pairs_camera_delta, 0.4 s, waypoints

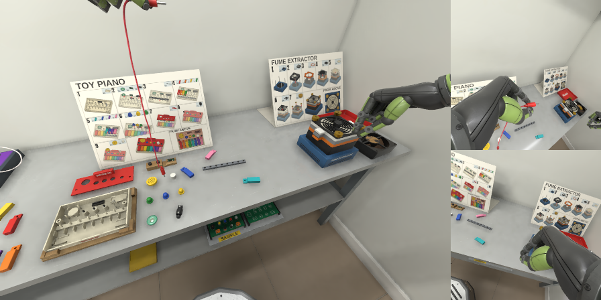R 327 -47 412, -36 74 56, -22 -65 72, 0, tips 14 41 124, 18 52 126, 7 44 68, -10 41 61, -21 40 55. L -129 -232 261, 77 40 51, 14 67 -73, 1, tips 15 -35 124, 16 -56 126, 7 -45 64, -10 -43 57, -21 -42 52. Base. Head 6 42. Camera 466, 0 -74 -67

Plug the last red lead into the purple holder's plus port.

R: position x=+0 y=+0 z=+0 thumb thumb_x=+1 thumb_y=+3 thumb_z=-1 index index_x=+0 index_y=-4 index_z=-1 middle middle_x=+0 middle_y=+0 middle_z=+0 ring ring_x=+0 ring_y=+0 ring_z=+0 little little_x=+1 little_y=+0 little_z=-1 | L: position x=-65 y=-9 z=-30 rotation rx=-0.1 ry=+2.9 rz=+2.5 grip=-1 thumb thumb_x=+1 thumb_y=-7 thumb_z=-2 index index_x=+1 index_y=+9 index_z=-3 middle middle_x=+0 middle_y=+0 middle_z=+0 ring ring_x=+0 ring_y=+1 ring_z=-1 little little_x=+0 little_y=+0 little_z=+0 | base forward=+0 left=+0 turn_left=+0.0
